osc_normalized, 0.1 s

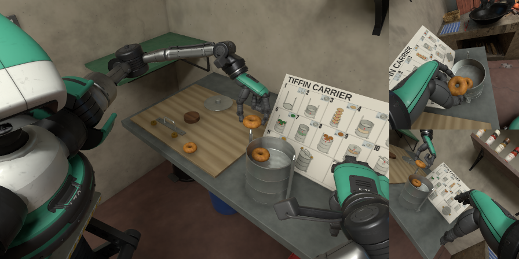R 651 38 278, 8 38 -92, 20 90 39, 96, tips 15 -12 123, 21 106 124, 4 106 125, -13 107 122, -28 104 102. L 503 354 231, -8 -33 -94, -98 22 0, 31, tips 15 -15 124, 15 -78 125, 7 -45 65, -10 -42 58, -22 -41 52. Base. Camera 483 -313 706, -19 78 -60, 98 16 -10

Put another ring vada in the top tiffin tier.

[0.000, 0.000, 0.000, 0.000, 0.000, 0.000, -1.00, 0.000, 0.000, 0.000, 0.000, 0.000, 0.000, 0.000, 0.000, 0.000, 0.000, 0.000, 0.000, 0.000, 0.000, 0.000, 0.052, -0.127, -0.002, 0.000, 0.000, 0.000, 0.66, 0.000, 0.000, 0.000, 0.000, 0.000, 0.000, 0.000, 0.000, 0.000, 0.000, 0.000, 0.000, 0.000, 0.000, 0.000, 0.000, 0.000, 0.000]
